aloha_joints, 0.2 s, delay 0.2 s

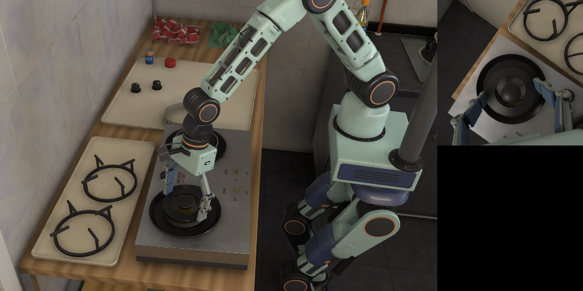R joints -26 36 10 101 -4 34 -17, 477 317 920, 10 14 -98, 81 -59 0, 114. Torso joints 376. Base. Camera 312 1141 1785, 8 -78 -62, -99 -14 5
[-0.455, 0.620, 0.171, 1.767, -0.066, 0.596, -0.301, 0.83, 0.376, 0.000, 0.000, 0.000]

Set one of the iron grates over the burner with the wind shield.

[-0.455, 0.620, 0.171, 1.767, -0.067, 0.596, -0.300, 0.90, 0.376, 0.000, 0.000, 0.000]
